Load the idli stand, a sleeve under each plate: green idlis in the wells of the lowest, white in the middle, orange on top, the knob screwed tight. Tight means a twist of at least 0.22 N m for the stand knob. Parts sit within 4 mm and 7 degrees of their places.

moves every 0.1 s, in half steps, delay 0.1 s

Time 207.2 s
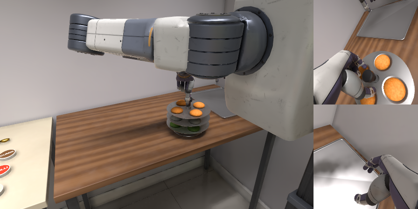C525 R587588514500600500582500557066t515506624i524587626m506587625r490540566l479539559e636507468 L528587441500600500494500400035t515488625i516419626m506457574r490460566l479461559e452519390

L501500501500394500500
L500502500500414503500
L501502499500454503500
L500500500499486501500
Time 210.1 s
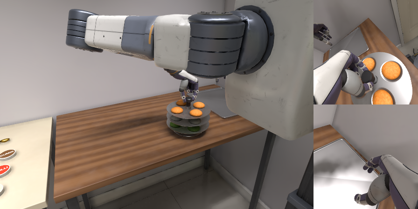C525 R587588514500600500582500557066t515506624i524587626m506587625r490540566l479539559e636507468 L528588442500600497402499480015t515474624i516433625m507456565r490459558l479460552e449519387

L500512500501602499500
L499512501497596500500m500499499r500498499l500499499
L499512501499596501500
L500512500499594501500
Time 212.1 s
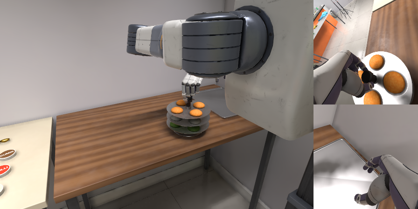C525 R587588514500600500582500557066t515506624i524587626m506587625r490540566l479539559e636507468 L528588442500600500551500586017t516476624i515432625m507455562r490457556l478459550e482520414

L500500500500392500500t500511500i500489500m500501503r500502502l500501502
L500500500500388500500t499514500i500486500m500501506r500501504l501502505e446516467
L497500500499388499500t499509500i500490500r500502507l500501504
L499502499499388499500t499503500i500496500m500500506l501501506
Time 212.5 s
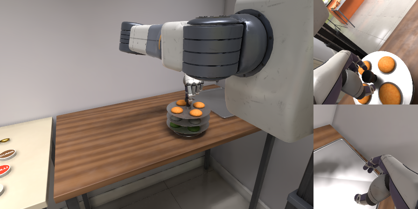C525 R587587514500600500582500557066t515506624i524587626m506587625r490540566l479539559e636506468 L528587442499600501475499597034t516487624i515419626m507456566r490458559l478460553e472521408

L500502497500390500500i500501500m500500506r500500504
L500500500501388499500m500500505r500500502l501501504e421504429
L500500500501388499500r500500502l500500502
L499500499501390499500m500500502e437478430
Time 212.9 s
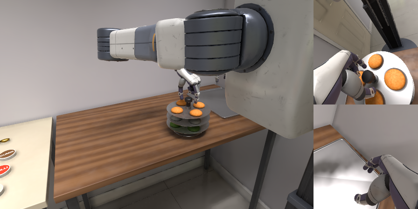C525 R588588514500600500582500557066t515506624i524587626m506587625r490540566l479539559e636507468 L528588442499600500411499546036t515488624i515419626m507457573r490459564l479461559e456523394

L499498499501394499500r500500502
L501498499500400500500r500501501e464436451
L503498500501420499500e490410479
L501500499501444499500e510406498
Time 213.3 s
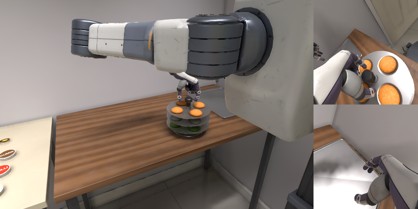C525 R587587514500600500582500557066t515506624i524587626m506587625r490540566l479539559e636507468 L528588442499600499404499472035t515488624i515419626m507457574r490459566l478461559e449510385

L500500500500454500500
L500500500500458500500
L500500500500460500500e520448508
L500500497500458500500
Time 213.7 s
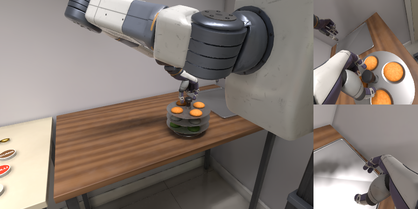C525 R588588514500600500582500557066t515506624i524587626m506587625r490540566l479539559e636507468 L528588442500600500419500442035t515488624i515419626m507457575r490460566l478461559e453495387

L501500499500452500500
L500500500500444500500
L497500503500442500500
L499500504500434500500e497556509
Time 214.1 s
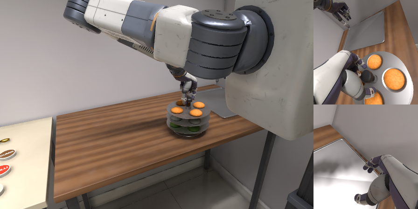C525 R587588514500600500582500557066t515506624i524587626m506587625r490540566l479539559e636507468 L528588441500600499445499416035t515488624i515419626m507457575r490460566l478461559e449505385

L501500501500412500500e515550531
L504498501501394501500
L503498503501388501500e555540573
L501502501500388500500
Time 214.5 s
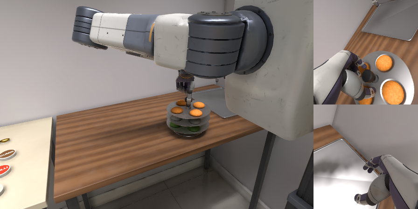C525 R588588514500600500582500557066t515506624i524587626m506587625r490540566l479539559e636507468 L528587442500600500509500400035t515488624i515419626m507457575r490460566l478461559e456515395

L500502500499386501500e577538575
L501502499499404501500
L501500499500448503500
hold
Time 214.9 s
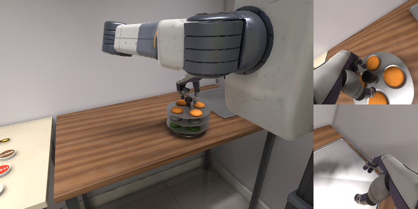C525 R588588514500600500582500557066t515506624i524587626m506587625r490540566l479539559e636507468 L528587442501600500574500432035t515488624i515419626m507457575r490460566l478461559e468522406

hold
hold
hold
Lt500497500i500503500
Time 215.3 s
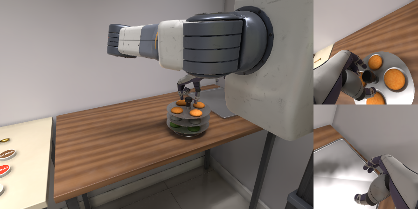C525 R587588514500600500582500557066t515506624i524587626m506587625r490540566l479539559e636507468 L528587442500600500575500434035t515488624i515419626m507457575r490460566l478461559e468522406

Lt500488500i500512500
L500498500499500499500
Lt500489500i500513500
L500498500500502500500t500490500i500506500
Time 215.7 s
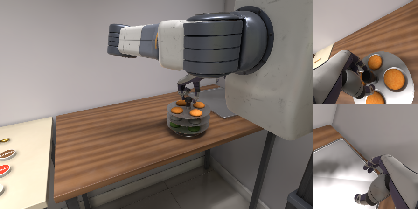C525 R588588514500600500582500557066t515506624i524587626m506587625r490540566l479539559e636507468 L528587442500600500575499434020t515478624i515429626m507457575r490460566l478461559e468522406

L501500501500532500500t500499500i500504499
L501504501500568500500t501488496i502515495m500500498r500500498l501500499
L499508499500588500500t502478492i504526490m500500497r500500497l501500497
L500510497500592500500t502473490i505528489m500500497
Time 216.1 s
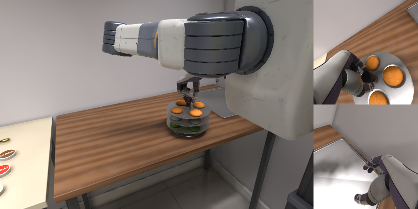C525 R588588514500600500582500557066t515506624i524587626m506587625r490540566l479539559e636507468 L528588442500600499550500413016t516476624i515432625m507456574r490460565l479461559e460518399

L500510497500594500500t501472490i505528489m500500497r500500497
L500510497499594499500m500500497r500500497l501500498
L500512497497596500500t501473491m500500497l501500498
L499512496497594500500m500500497r500500497l500500498
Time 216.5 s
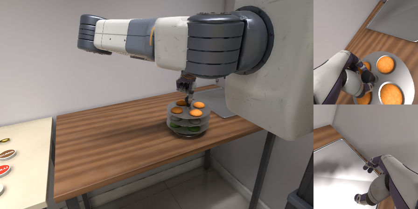C525 R588588514500600500582500557066t515506624i524587626m506587625r490540566l479539559e636507468 L528588442499600500482499402015t516475623i515433625m507456570r490460561l479461556e449513387

L499512496499592499500m500500497l500500498
L499512499494584494500
L499510504487562487500m500500497r500499498l500499498
L506508497476552485500
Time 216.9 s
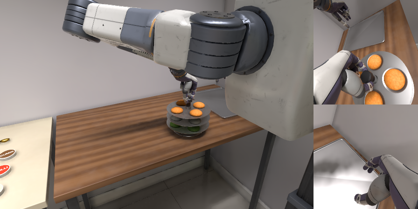C525 R588588514500600500582500557066t515506624i524587626m506587625r490540566l479539559e636507468 L529588442500600498427499432015t516475624i515433625m507456566r490460559l479461553e451500386

L506510491483578492500
L500514492504618499500m500499498r499499499l500499499
L497514497523638500500
L499514499517626497500
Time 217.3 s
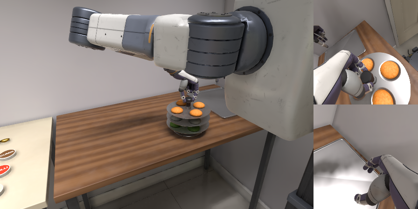C525 R587588514500600500582499557066t515506624i524587626m506587625r490540566l479539559e636507468 L528588442499600495401499490015t515475624i515434624m507456564r490459557l478459552e451518390

L499514501504604499500r500499499l500499499
L499514501497596500500
L499512501497596500500
L500512503497594500500
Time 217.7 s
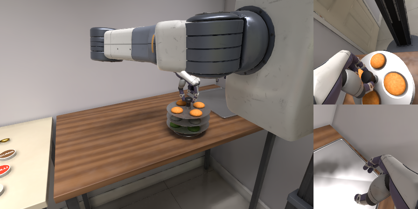C525 R587587513500600501582499557066t515506624i524587626m506587625r490540566l479539559e636507468 L528588441500600502423499564016t517475624i515434624m507455563r490458556l478458551e462524401

L500512503499594501500
L501512501499594501500
L501512501497596503500
L501510501497596503500t499472491r500499499
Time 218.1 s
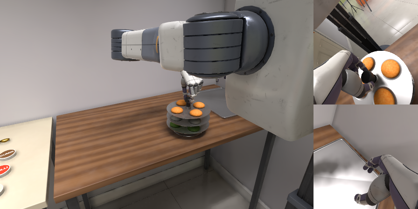C525 R588587513500600501582499557066t515506624i524587626m506587625r490540566l479539559e636507468 L528588441501600502481499598016t517475624i515434624m507455563r490458556l478458551e475525410

L501510501499594501500
L501510501499594501500
L503510500499576501500
L504510501499542501500
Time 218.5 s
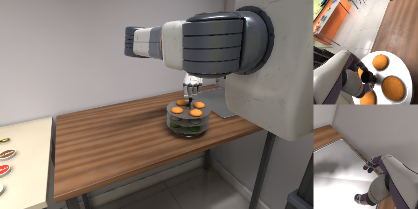C525 R588587513500600500582500557066t515506624i524587626m506587625r490540566l479539559e636507468 L528588442501600501547499588016t516475624i515434624m507455563r490457556l478458551e482523414

hold
L503510500
hold
L501500501t499484496i502516496
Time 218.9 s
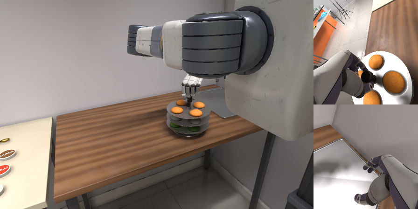C525 R587587514500600500582500557066t515506624i524587626m506587625r490540566l479539559e636507468 L528588442501600501557499582015t516475624i515433625m507455563r490457556l478458551e483523414

L503500500t500499500i500502500e501490501
L503500500500478500500t500502500i500498500e503482503
L504500499500436500500t500504500i500497500e489494494
L503502500500402500500t500509500i500492500m500501502r500501502l500501501
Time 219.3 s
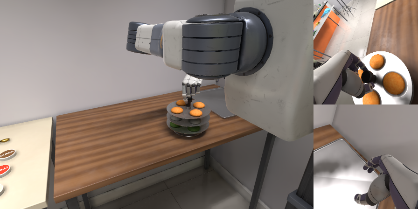C525 R588587514500600501582500557066t515506624i524587626m506587625r490540566l479539559e636506468 L528588442500600501538499593020t516477624i515430625m507455563r490457556l478458551e482520414

L501502499499390499500t499511500i500487500m500501506r500501504l500502504e452520472
L497500500499388499500i500489500r500502507l501503504
L497498500500388500500i500495500m499500506l501501505
L499498499500388500500m499500506
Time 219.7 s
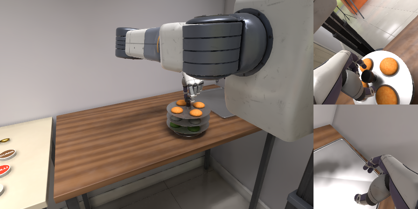C525 R588588514500600500582500557066t515506624i524587626m506587625r490540566l479539559e636507468 L528588442499600501457499590035t515487624i515418625m507456569r490459562l478461555e470525406

L500498497501388499500r500500502l500500503
L501500499501388499500m500500503r500500502e426502427
L500500500501390499500t500500501r500500502l500500502
L500500500501392499500r500500502e440480427
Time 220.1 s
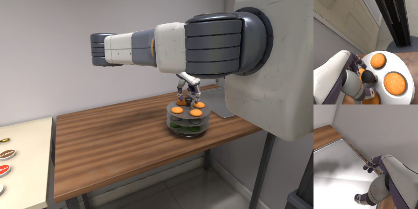C525 R587587514500600500582500557066t515506624i524587626m506587625r490540566l479539559e636507468 L528588442499600500404499529035t515488624i515419625m506457574r490460564l478461558e454526392

L501500499501400499500
Re497498500 L501498499500408500500l501500501e471432464
L501500499500422500500r500500501e491404486
L500498500501436499500e506404497
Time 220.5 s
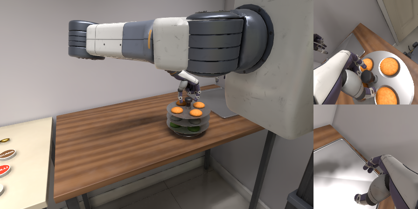C525 R587588514500600500582500557066t515506624i524587626m506587625r490540566l479539559e636507468 L528588442499600500407499462035t515488625i515419625m506457574r490460566l479460559e448513384

L501498499501444499500e508438500
L501498499500446500500e500478497
L500502497500444500500
L499502501500440500500
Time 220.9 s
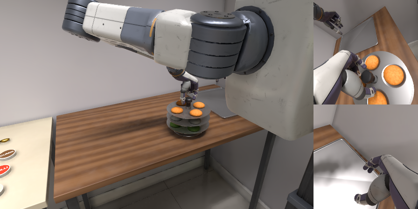C525 R588588514500600500582500557066t515506624i524587626m506587625r490540566l479539559e636506468 L528588441499600500430499428035t515488625i515419625m506457574r490460566l479460560e448506384

L500500503500436500500
L500500503500428500500
L501500501500412500500e519550532
L501500501501394501500e537544556
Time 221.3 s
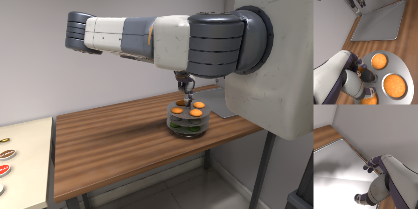C525 R587588514500600500582500557066t515506624i524587626m506587625r490540566l479539559e636506468 L528588441500600499478498402035t515488625i515419625m506457574r490460566l479460560e449517386

L501500501501388501500e559538574
L501500501501386501500
L501500501499386501500e579534577
L501500499499404501500e573504566
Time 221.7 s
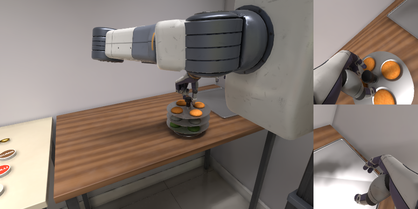C525 R588588514500600500582500557066t515506624i524587626m506587625r490540566l479539559e636506468 L528588442501600500558499418035t515488625i515419625m506457574r490460566l479460560e463525401

L501500499499448501500
hold
L499502499499498501500
hold
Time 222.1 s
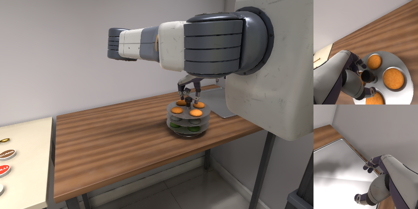C525 R588588514500600500582500557066t515506624i524587626m506587625r490540566l479539559e636506468 L528588442500600500575499434035t515488625i515419625m506457574r490460566l479460560e468524405

hold
L501498501t500491500i500510500
L500496500t500488500i500512500
L499494501i500512500
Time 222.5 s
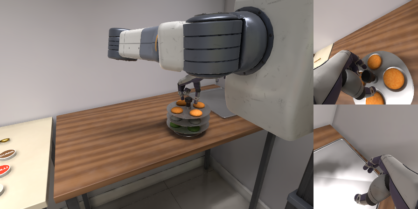C525 R588588514500600500582500557066t515506624i524587626m506587625r490540566l479539559e636506468 L528588442500600499575499434025t515482625i515426625m506457574r490460566l479460560e468524406

L497496500501500501500t500489499i501512500
L500500500501514501500t500490500i500505500
L500502500500550500500t500497499
L500506500499580499500t501487496i502515495m500500498r500500498l500500498
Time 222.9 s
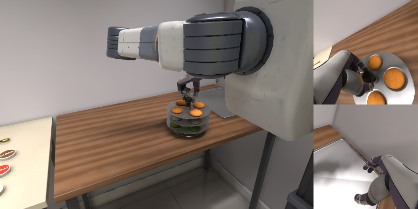C525 R588588514500600500582500557066t515506624i524587626m506587625r490540566l479539559e636506468 L528587442499600500564500423017t515475625i514431626m506457574r490460566l479460560e465522403

L499510499499592499500t503476491i505527490m500500497r500500497
L499508499501596499500t503471489i506530488m500500497l500500497
L501508499500594500500t503470489i505530488m500500497r500500497
L501510499500594500500m500500497r500500497l501500498
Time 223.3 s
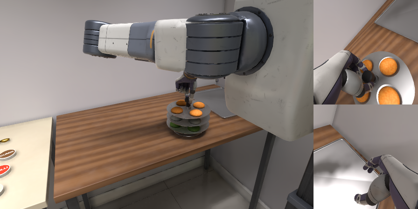C525 R587588514500600500582500557066t515506624i524587626m506587625r490540566l479539559e636506468 L528588442499600500500500400015t516474624i515433625m506456571r490460563l479460557e452518390

L500510497499594499500m500500497l501499498
L500510497499594499500m500500497r500500497l501499498
L500512497497592497500
L500510500491574492500t502471490m500500497r500500497l500500498
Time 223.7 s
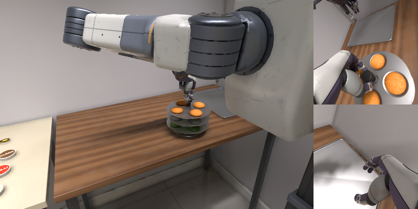C525 R587588514500600500582500557066t515506624i524587626m506587625r490540566l479539559e636506468 L528588442499600500436500423014t515474624i515433625m506456567r490460560l479460554e448508383

L506508497479556485500
L506510494480568489500t503471490m500500497r500499497l500500498
L501512493499602496500
L497514497517632500500
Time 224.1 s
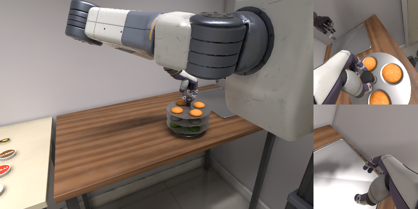C525 R587588514500600500582500557066t515506624i524587626m506587625r490540566l479539559e636506468 L528588442501600492406498466015t513474624i515433625m506456564r491459557l479459552e449513386

L499514499518632498500t506470490m500499499r499499499l500499499
L499514499507612498500
L499514501499600499500
L499512501497596500500
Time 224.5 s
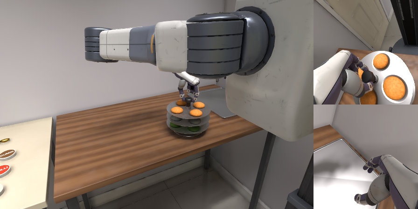C525 R588587513500600501582500557066t515506624i524587626m506587625r490540566l479539559e636506468 L528588442500600501413500549015t516475624i515433625m506455563r490458556l478459551e458524396

L499512501499594501500
L500512500499594501500
L499512501499596501500
L499512501499594501500
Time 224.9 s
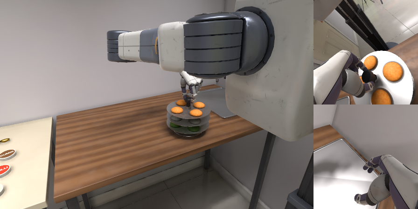C525 R588587513500600501582500557066t515506624i524587626m506587625r490540566l479539559e636506468 L528588442501600501464499593015t516474624i515433625m506455563r490458556l478458551e471526407

L499512501497594503500
L499512501497594503500
L499510501499594501500t501471489r500499499
L499510501499592501500
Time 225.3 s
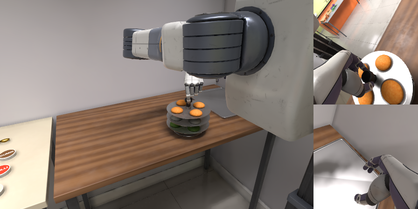C525 R588587513500600501582500557066t515506624i524587626m506587625r490540566l479539559e636506468 L528588442501600501533499595015t516474624i515433625m506455563r490458556l478458551e481525413

L499510501499560501500
L501510501499522501500
hold
hold
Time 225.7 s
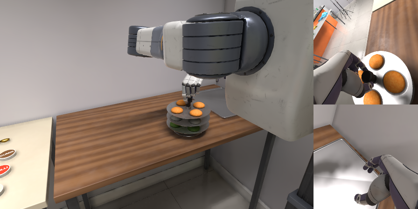C525 R588587513500600500582500557066t515506624i524587626m506587625r490540566l479539559e636506468 L528588442500600500556500583015t515474624i515433625m506455563r490458556l478458551e483523414

L500500500t502476493i504524492
L500498500500492500500t501491498i502510498e503484503
Re497496500 L500500500500454500500t500501500i500499500e499462501
L500500500500412500500t500503500i499497500e480472492
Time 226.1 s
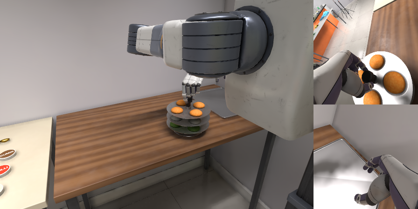C525 R588588514500600500582500557066t515506624i524587626m506587625r490540566l479539559e636506468 L528588442500600500545500590017t515475624i516432625m506455563r490458556l478458551e483519414

L500500500500392500500t500504500i499496500
L499500501499386499500t501513500i500487500m500501505r500502503l500501503
L499500501499386499500i500487500m500500506r500502506
L499500499500388500500t500508500i500492500m500500506r500501505l501502506e426514444
